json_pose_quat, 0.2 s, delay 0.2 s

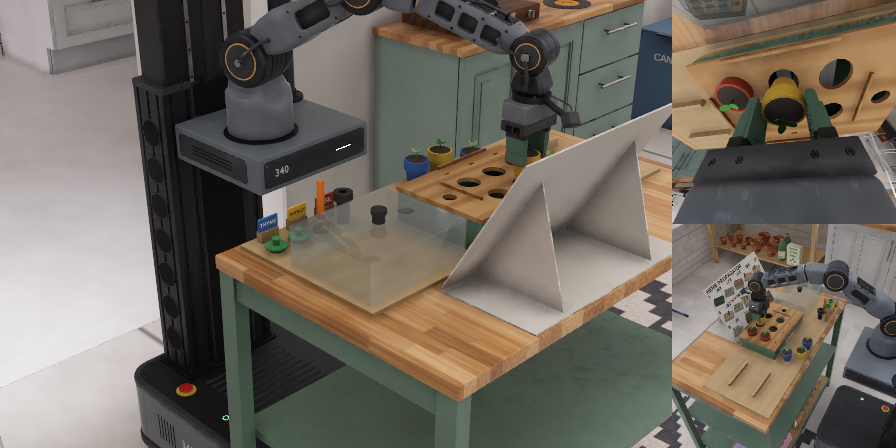R 632 130 134, 0 0 -100, 0 -100 0, 48. Camera 1665 -1309 833, -66 62 -43, 69 73 -1
{"arm": {"position": [0.632, 0.130, 0.134], "rotation": [0.001, 1.000, 0.001, -0.002], "gripper": 0.048}}

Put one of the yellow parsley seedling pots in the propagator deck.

{"arm": {"position": [0.632, 0.131, 0.131], "rotation": [0.001, 1.000, 0.001, -0.001], "gripper": 0.039}}
